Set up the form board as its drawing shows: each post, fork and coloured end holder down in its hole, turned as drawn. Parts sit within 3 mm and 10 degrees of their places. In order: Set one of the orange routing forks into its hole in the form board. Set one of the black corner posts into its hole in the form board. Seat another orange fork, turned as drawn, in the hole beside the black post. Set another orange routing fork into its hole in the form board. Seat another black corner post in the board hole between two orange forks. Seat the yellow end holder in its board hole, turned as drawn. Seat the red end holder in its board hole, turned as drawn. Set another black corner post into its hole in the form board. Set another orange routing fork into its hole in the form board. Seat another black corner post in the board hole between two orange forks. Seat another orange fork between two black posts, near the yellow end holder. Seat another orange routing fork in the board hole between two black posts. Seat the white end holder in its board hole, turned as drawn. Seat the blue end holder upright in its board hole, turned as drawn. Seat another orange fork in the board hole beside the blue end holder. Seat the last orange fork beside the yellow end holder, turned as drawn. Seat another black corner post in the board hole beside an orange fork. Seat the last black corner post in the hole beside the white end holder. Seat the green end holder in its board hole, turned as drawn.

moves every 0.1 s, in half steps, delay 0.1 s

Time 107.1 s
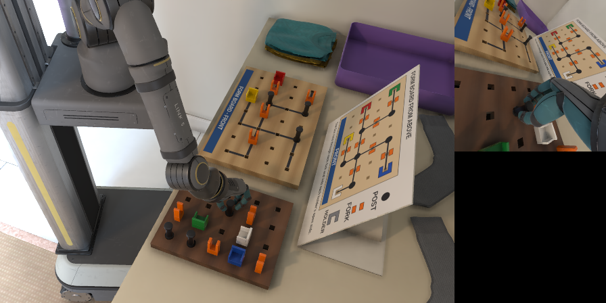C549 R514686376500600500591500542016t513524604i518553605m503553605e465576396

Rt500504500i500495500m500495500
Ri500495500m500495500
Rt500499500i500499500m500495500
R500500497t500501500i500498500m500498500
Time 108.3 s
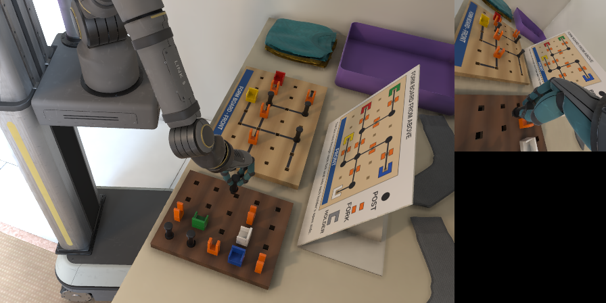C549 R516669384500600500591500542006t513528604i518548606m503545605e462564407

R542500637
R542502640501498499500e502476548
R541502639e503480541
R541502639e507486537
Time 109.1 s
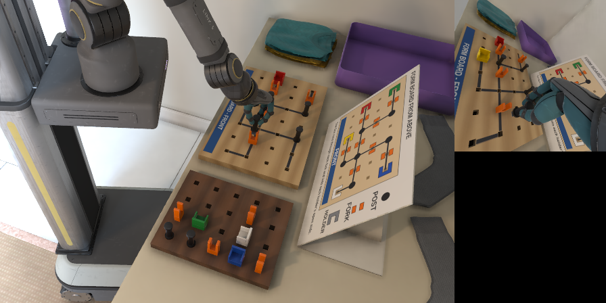C549 R530668430500600500591500542006t513528604i518547606m503545605e464558421

R523558573
R511562535
R505550507
R503536494
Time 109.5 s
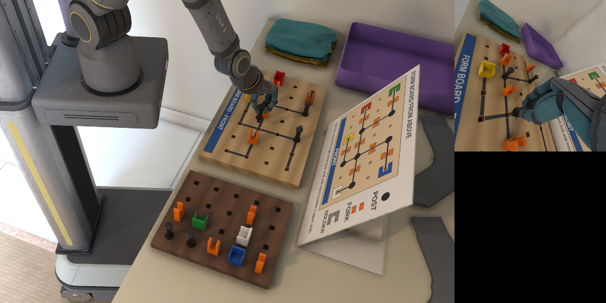C549 R535676445500600500590500543006t513528604i518547606m503545605e474562423

R503520494
hold
hold
hold
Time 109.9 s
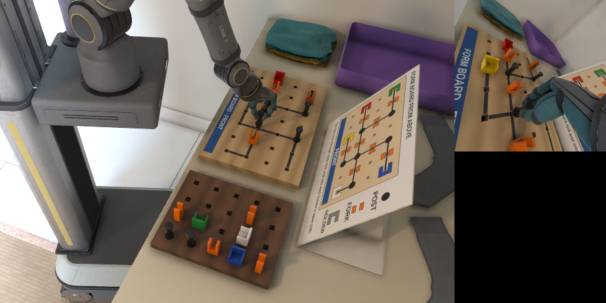C549 R535681445500600500591500543006t513528604i518547606m503545605e478565424

hold
hold
hold
R501498496
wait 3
R501502496
R503506497503504500500
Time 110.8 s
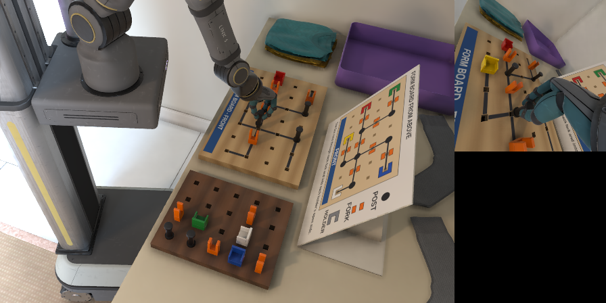C549 R535681445500600500591500543006t513528604i518547606m503545605e478564424

R503510497504508498500
R503512497
R503514497501506499500
R503514497
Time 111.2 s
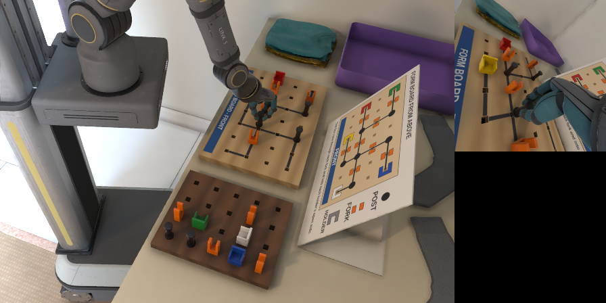C549 R535682445501600502592498539006t513528604i518547606m503545605e479565424

R501514496
R501514496
R501514496
R501516496
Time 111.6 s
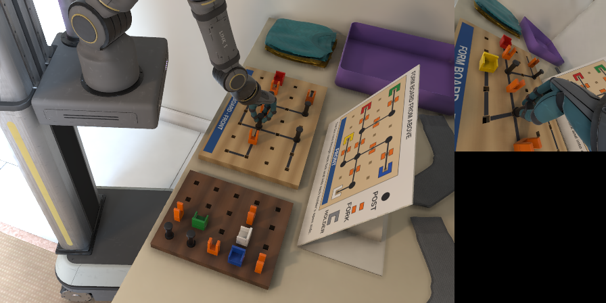C549 R535684445501600502592498539006t513528604i518547606m503545605e481566425

R501514496
R501510496
hold
hold
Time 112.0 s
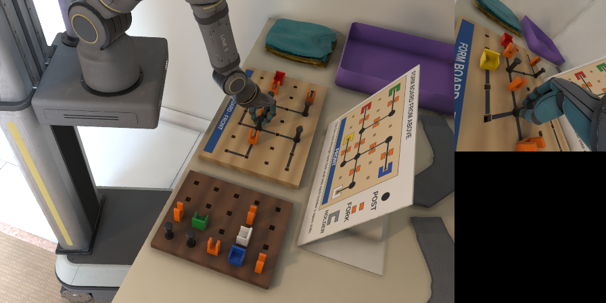C549 R535686445501600502592498539006t513528604i518547606m503545605e483568425

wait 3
R500504497
hold
Ri499492497
hold
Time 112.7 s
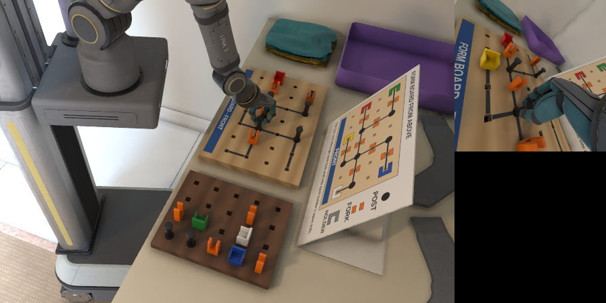C549 R535686445502600502592498539006t513528604i518547606m503545605e483568425

hold
Rt501504499i499496499m500499500
Rt501500500i500501500m500500501
Rt500499500i500501500m500501500
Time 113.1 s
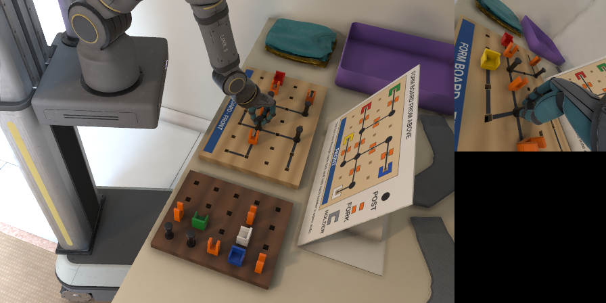C549 R535686445502600502592498539006t513528604i518547606m503545605e483568425

R501502496t500498500i500502500m500502500
Rt500498500i500502500m500503499
Rt500497500i500503500m500504500
Rt500492500i500510500m500511500
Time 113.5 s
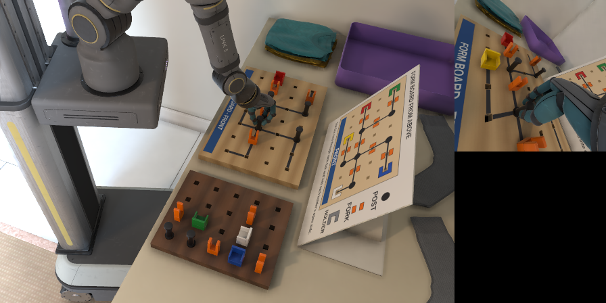C549 R535687445501600502592498539010t513526604i518550606m503547605e483568425

Rt500493500m500511500
Rt500496500i500507499
hold
hold
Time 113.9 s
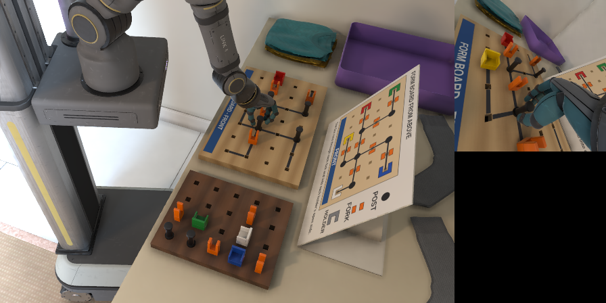C549 R535687445501600502592498539026t512519604i518558606m503558605e483568425

hold
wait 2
R501474496
R497448489500496500500t500497500i499503500m500503500
R479432464500488500500
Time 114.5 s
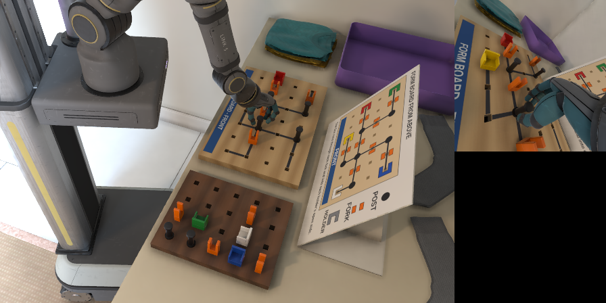C549 R535685445501600502592498539027t513520604i518559605m503559605e482568425

R459438432500478500500t500497500
R440458403500470500500e423472456
R429480385499466501500e441482470
R422494381499464501500
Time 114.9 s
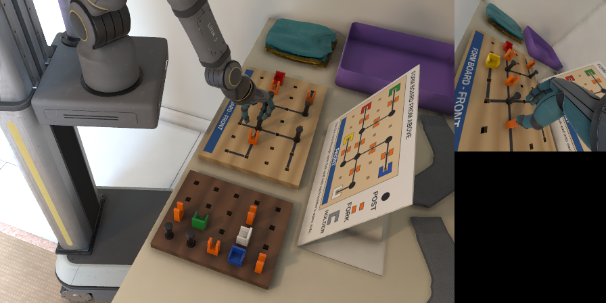C549 R528675435502600502587497549033t512517604i517562605m503562605e470561419

R419502379499464504500
R419504379500464503500
R419504379500462503500
R418504380499464501500
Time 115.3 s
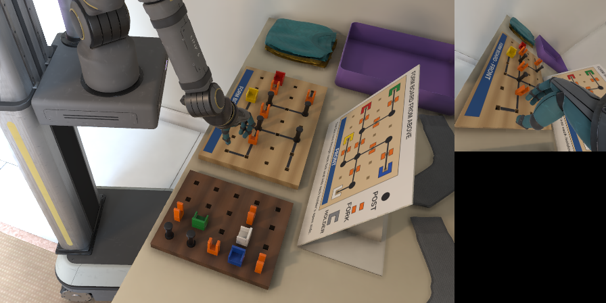C549 R515674416501600501575498566033t512517604i517562605m503562605e464561414

R418504380499464501500
R418504380499464501500
R420504380499464501500e486524460
R420508380499464501500e486528457
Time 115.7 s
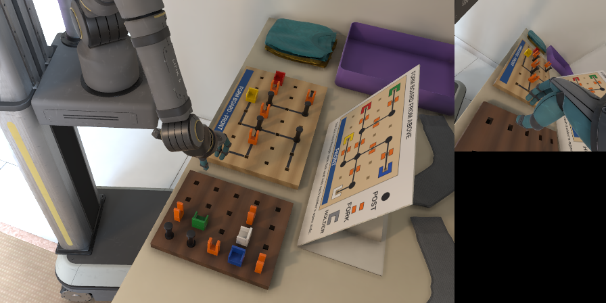C549 R501675396501600501560499580033t512517604i517562605m503562605e462564408

R423510383499464501500e487532455
R434514401499464501500
R449516420499466501500
R465518446499474501500e512522484
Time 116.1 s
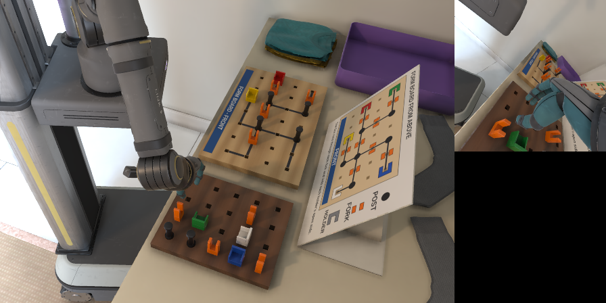C549 R489676379500600501543499590033t512517604i517562605m503562605e460571399

R477518463e514514494
R489516479
R497510489500498500500
hold
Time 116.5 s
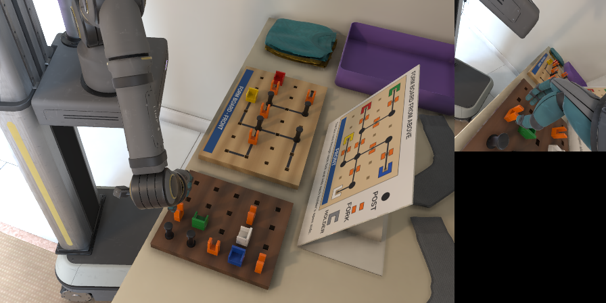C549 R485678373500600500534500594033t512517604i517562605m503562605e462575396

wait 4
R503504497
hold
hold
R501514499
R501526499e512500505
R501534499e517508502
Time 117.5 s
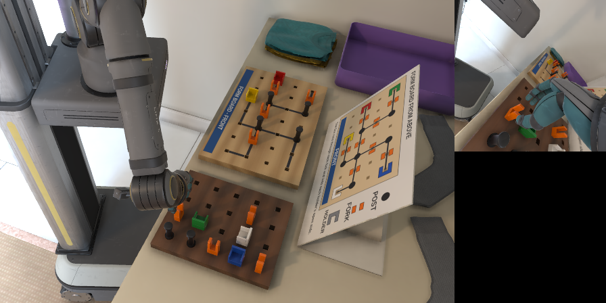C549 R485678373500600500534500594033t512517604i517562605m503562605e462576395

R503536497t500504500i500498500m500497500e520508502
R503530497t500506500i500496500m500495500
R503522497
R500514497t500505500i500496500m500495500
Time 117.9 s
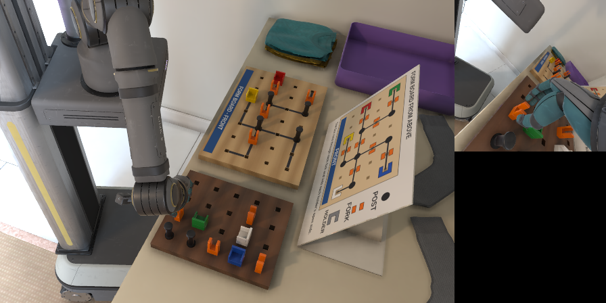C549 R485683373500600500534500594028t513519604i517561605m503560605e465579394

Rt500504500i500496500m500495500
Rt500504500m500495500
Rt500499500m500501500
R503504497t500504499i500499500m501499500
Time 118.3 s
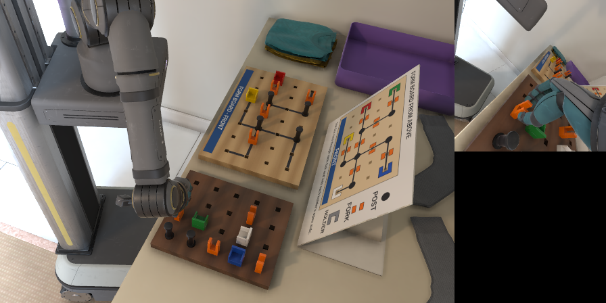C549 R485685373500600500534500594021t513522605i517557605m503555606e466580394

R503500497t501509498i500497499m501498499
R503480497t501511497i500496499m500496499
R504454498i500494498m500495498
R509422505i500494499
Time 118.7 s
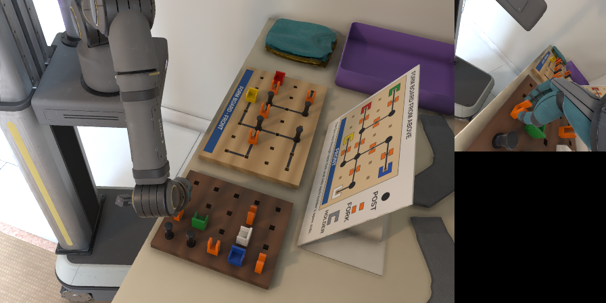C549 R485684373500600500534500594020t513524604i517557605m504556606e466579394

R519406520
R539418549
R561444578
R579474600
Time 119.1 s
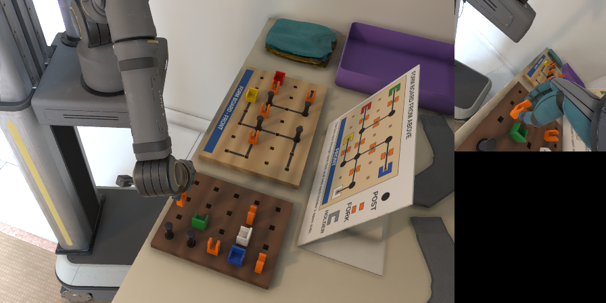C549 R487670376500600500534500594019t513524604i518556605m503555605e464570401

R588492608e508462562
R589500613e509470555
R589502613
R588502614
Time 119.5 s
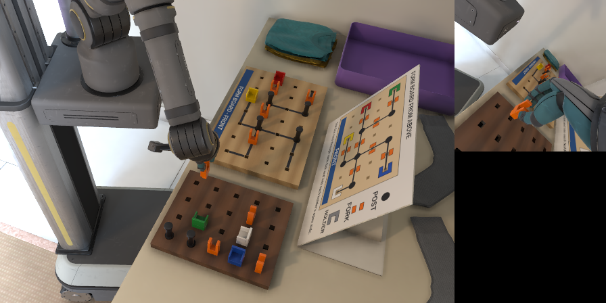C549 R501667393500600500534500594019t513524604i518556605m503555605e466564411

R589502613
R588504614
R588502611
R586502613
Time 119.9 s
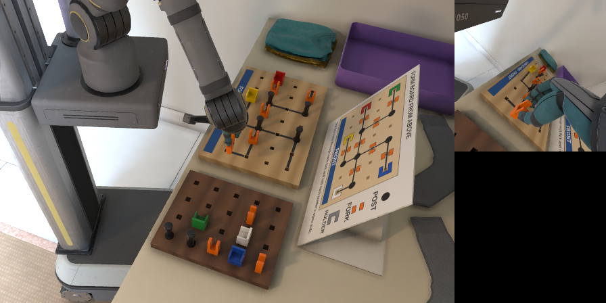C549 R515667412500600500534500594019t513524604i518556605m503555605e470562417

R586502613
R588502614
R588502614e535512535
R589502613e538516535
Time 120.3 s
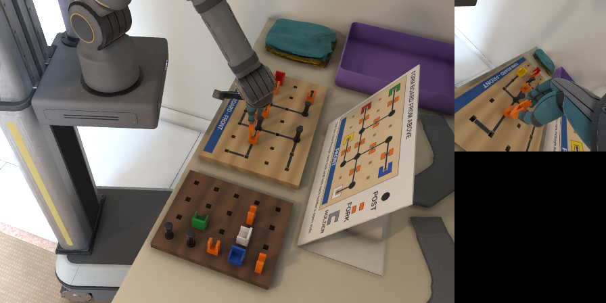C549 R530667431499600500534500594019t513524604i518556605m503555605e475563423

R589502613e542522537
R589502613e546526542
R586506613e550532546
R579524603e555542543
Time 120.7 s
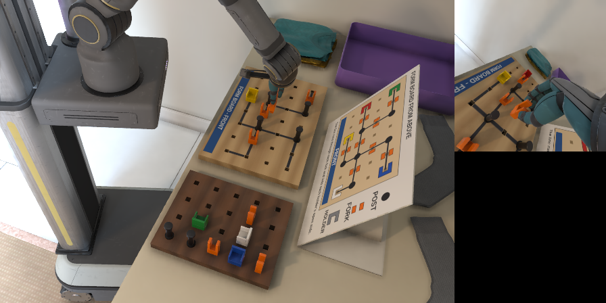C549 R544667450499600500534500594019t513524604i518556605m503555605e483567428

R569546588
R545560558
R524564527
R507552507
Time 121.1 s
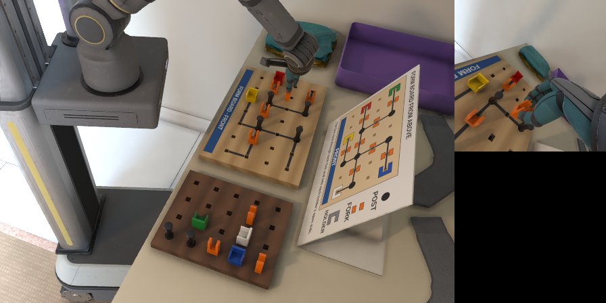C549 R556672465499600500534500594019t513524604i518556605m503555605e492574434

R501540499
hold
hold
hold
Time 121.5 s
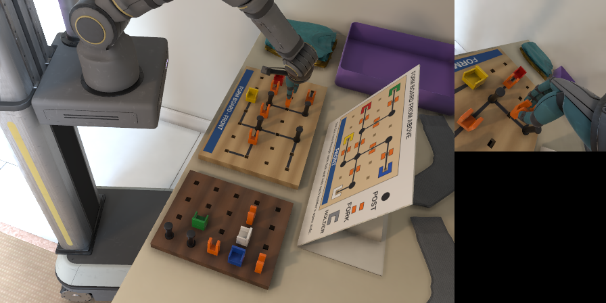C549 R557679466500600500534500594019t513524604i518556605m503555605e495579434

hold
hold
hold
R497502497
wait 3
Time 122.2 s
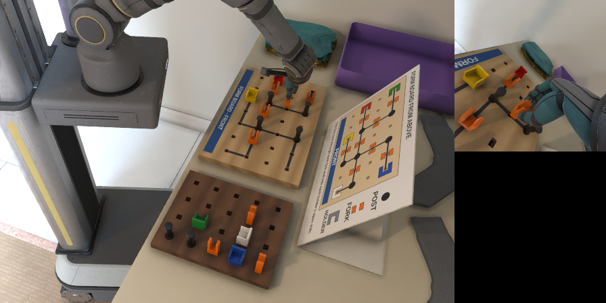C549 R557679466500600500534500594019t513524604i518556605m503555605e495579433

hold
R500504497500502500500
R501508496503506500500
R500510494504506501500
R500514494
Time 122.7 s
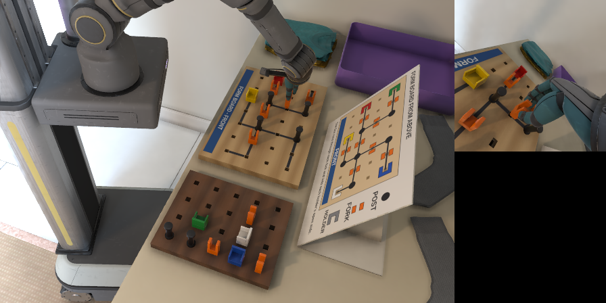C549 R557680466500600501536499593019t513524604i518556605m503555605e495579433

R500514497
R501514499
R501514499
R500516497
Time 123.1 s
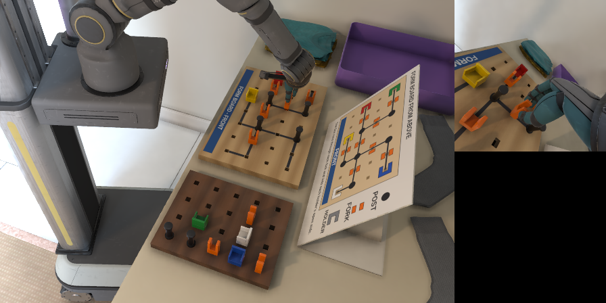C549 R557682466499600502537498593019t513524604i518556605m503555605e495580432

R500516497
R500516497
R500514497i500493498m500497499
hold
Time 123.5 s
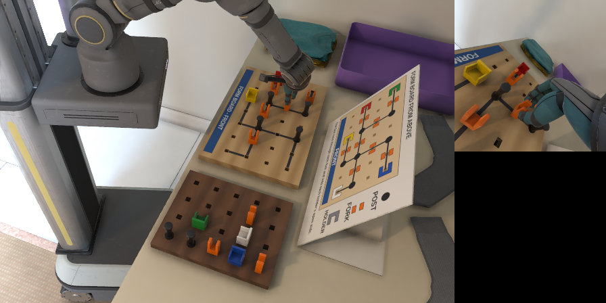C549 R557684466499600502537498593019t513524604i518556605m503555605e496582432

Rt500504499i500497499m500498500
R500502500t501500500i499500500m501500500
Rt500499500i500501500m500501500
Rt500498500i500502500m500502500
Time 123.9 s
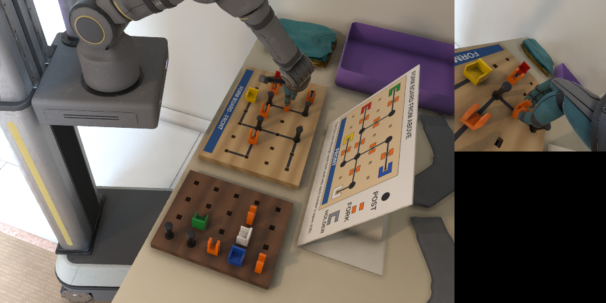C549 R557685466499600502537498593020t513523604i518557605m503556605e497582432

R500502497t500498500i500503500m500503500
Rt500497500i500503500m500503500
Rt500495500i500504500m500505500
hold
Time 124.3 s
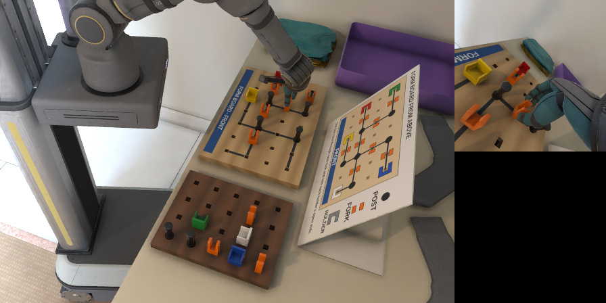C549 R557685466499600502537498593026t513521604i518560605m503559605e497582432

Rt500496500m500503500
Rm500502500
hold
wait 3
R498476493
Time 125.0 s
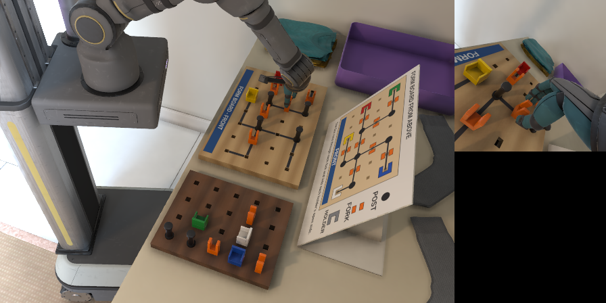C549 R557685466499600502537498593034t513516604i518562605m503563605e497582432

R494452483
R484440450e466454490
R473450415e462456473
R463470384e463468460
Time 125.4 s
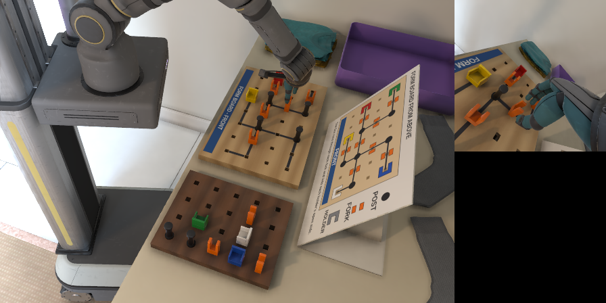C549 R556678462500600502537498593034t513516604i518562605m503563605e494578432

R460486370e469478457
R458498366499498501500e473488459
R458502366
R457504364
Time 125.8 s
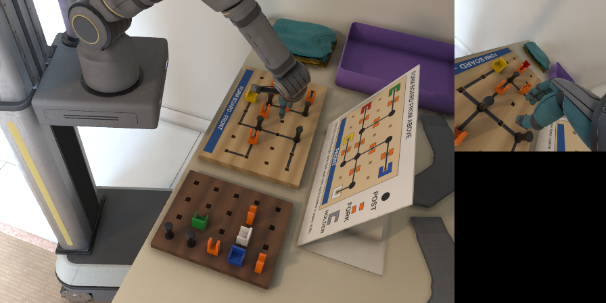C549 R549675442500600502536498593034t513516604i518562605m503563605e488574424

R457502364
R457502364
R457502364500498500500
R458504363e480510457
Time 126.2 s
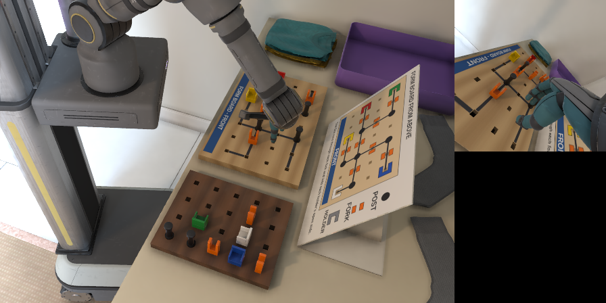C549 R542675420500600502536499593034t513516604i518562605m503563605e485575416

R458504363497498500500e481514455
R458504366
R458504366
R459506367
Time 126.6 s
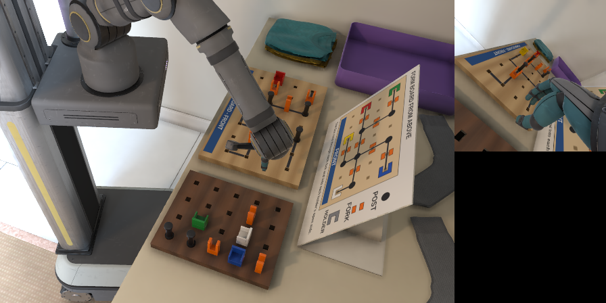C549 R534675398500600501535499594034t513516604i518562605m503563605e482578408

R461510371
R466514390500498500500
R474518413
R482518440
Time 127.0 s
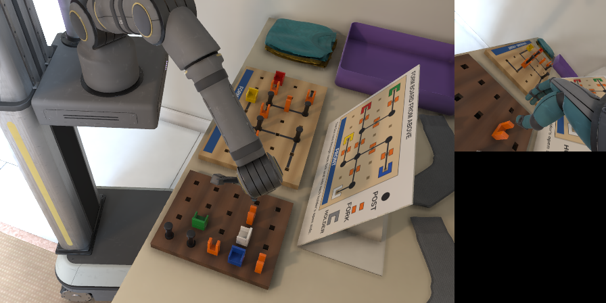C549 R528676378500600501535499594034t513516604i518562605m503563605e481585400

R490518461
R495514479
hold
hold
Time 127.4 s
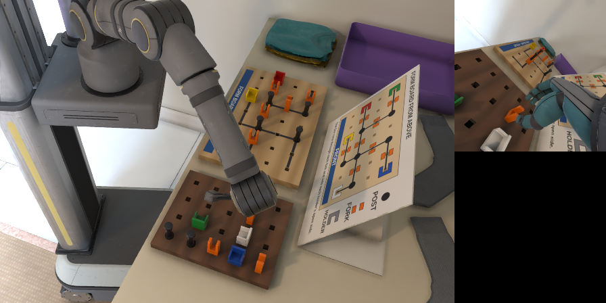C549 R526678372500600501534499594034t513516604i518562605m503563605e480591397

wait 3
R504504496
hold
R504504496
hold
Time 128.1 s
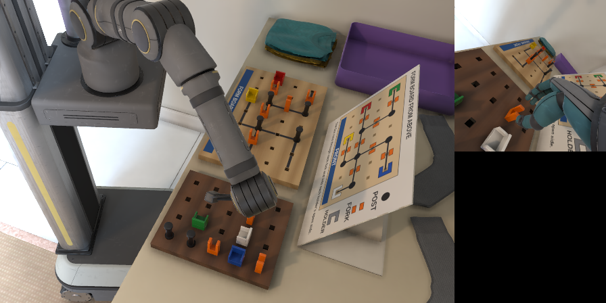C549 R526678372500600500534500594034t513516604i518562605m503563605e480591396

hold
R503514497
R503524497499500499500
R503534497
R503534497t500503500i500497500m500497500
R501530496t500505500i500495500m500495500
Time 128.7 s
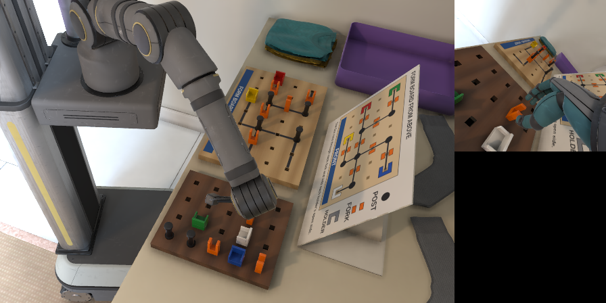C549 R526681372500600500534500594034t513516604i518562605m503563605e481593396

R503522494m500495500
R501516496t500504500i500495500m500495500
Rt500504500i500495500m500495500
Ri500495500m500495500
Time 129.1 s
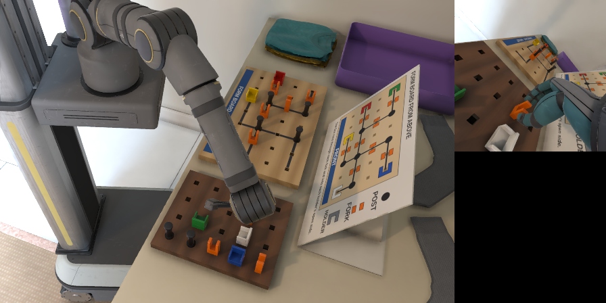C549 R526685372500600500534500594024t513521604i518557605m503558605e481595396

Rt500499500i500499500m500495500
Rt500503499i500498499m500499499
R503500497t501508498i499496499m500499499
R503480497t501510498i499495499
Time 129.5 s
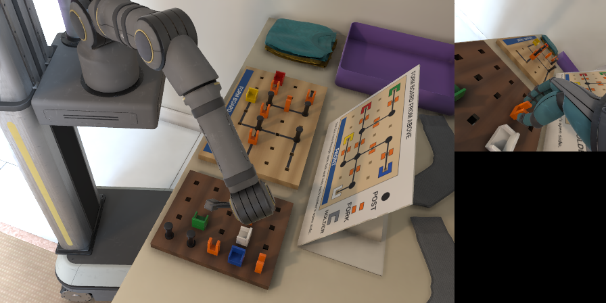C549 R526685372500600500534500594021t513520605i518555605m503554606e481595396

R504452498
R506420508i500494498m501497499
R509404525i500493498
R521418563t500508498
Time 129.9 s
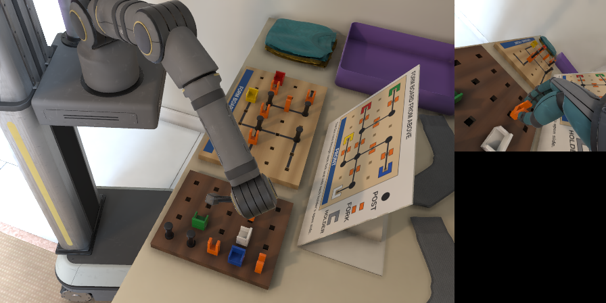C549 R526678372500600500534500594020t513523604i517555606m503555605e481591397

R532444598501500501500e492416561
R540476624t500509498
R543492633t501509498
R543500636m500496499
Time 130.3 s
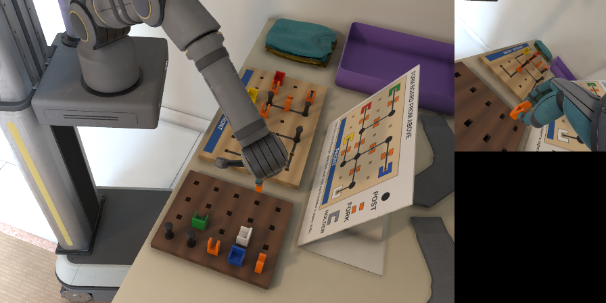C549 R531667385500600500534500594019t512522604i518554605m504555605e480578405

R542502637
R544502638
R544502638
R544502638e508478553
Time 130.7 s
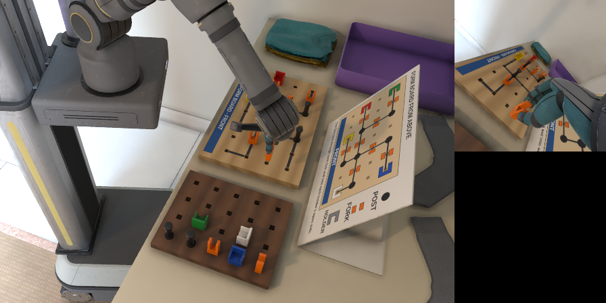C549 R538667408500600500534500594019t513522604i518554605m504554605e481572415

R543506636
R539524626
R535544609
R523560573
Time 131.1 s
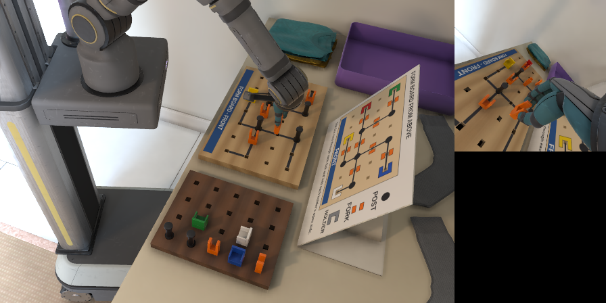C549 R545667431500600500534500594019t513522604i518554605m504554605e483570423

R513562536
R505554510
R501540499
R501524499
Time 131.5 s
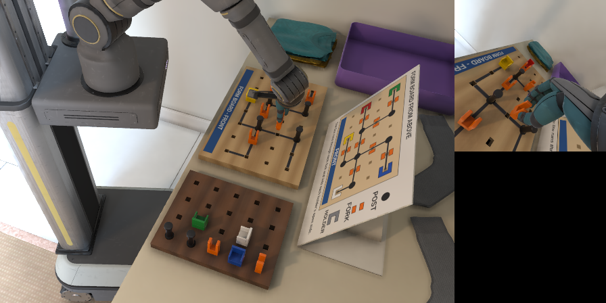C549 R548677440500600500534500594019t513522604i518554605m504554605e489574424

hold
hold
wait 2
R500502497
hold
